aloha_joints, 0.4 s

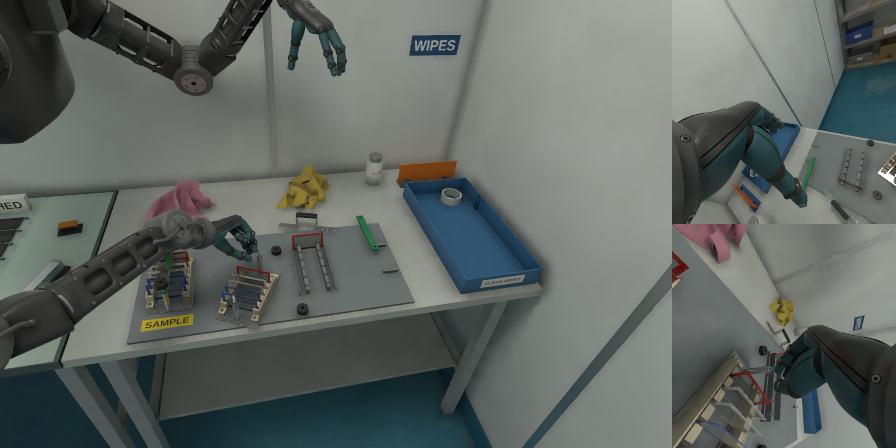R joints -3 44 -51 119 -11 -32 -1, 384 -99 910, 58 -11 -80, 36 93 13, 8, tips 15 34 125, 23 57 126, 6 57 126, -10 42 59. L joints 46 15 -18 104 49 -98 -1, 566 96 1270, 1 -15 -99, -74 66 -10, 96, tips 15 12 123, 21 -106 124, 4 -106 125, -13 -107 122. Torso joints 520. Base. Camera 406 -808 1568, 20 75 -63, 98 -21 5
[0.802, 0.262, -0.313, 1.820, 0.850, -1.716, -0.012, 1.00, 0.015, 0.012, 0.123, 0.021, -0.106, 0.124, 0.004, -0.106, 0.125, -0.013, -0.107, 0.122, -0.058, 0.776, -0.883, 2.084, -0.198, -0.567, -0.018, 0.09, 0.015, 0.034, 0.125, 0.023, 0.057, 0.126, 0.006, 0.057, 0.126, -0.010, 0.042, 0.059, 0.520, 0.000, 0.000, 0.000]

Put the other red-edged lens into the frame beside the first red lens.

[0.803, 0.262, -0.313, 1.820, 0.851, -1.716, -0.012, 1.00, 0.015, 0.012, 0.123, 0.021, -0.106, 0.124, 0.004, -0.106, 0.125, -0.013, -0.107, 0.122, 0.462, 0.737, -1.165, 1.919, 0.429, -0.578, -0.327, 0.05, 0.015, 0.036, 0.125, 0.023, 0.057, 0.126, 0.006, 0.056, 0.126, -0.010, 0.040, 0.065, 0.520, 0.000, 0.000, 0.000]
